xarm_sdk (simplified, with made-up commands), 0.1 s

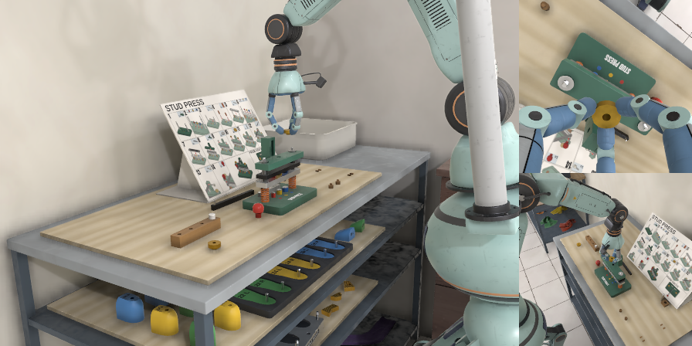R 434 0 208, -4 1 -100, -6 100 1, 22, tips 0 -19 146, 17 10 146, -16 9 146. Base. Camera -269 1158 441, 55 -80 -25, -83 -56 -3
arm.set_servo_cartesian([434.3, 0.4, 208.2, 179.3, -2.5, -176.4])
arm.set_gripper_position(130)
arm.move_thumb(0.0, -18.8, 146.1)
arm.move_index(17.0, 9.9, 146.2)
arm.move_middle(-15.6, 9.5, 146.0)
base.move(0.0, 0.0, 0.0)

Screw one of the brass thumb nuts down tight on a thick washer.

arm.set_servo_cartesian([445.5, -37.6, 184.2, 179.3, -2.8, -174.5])
arm.set_gripper_position(41)
arm.move_thumb(0.0, -9.3, 142.2)
arm.move_index(3.2, 1.6, 139.2)
arm.move_middle(-3.8, 3.6, 140.6)
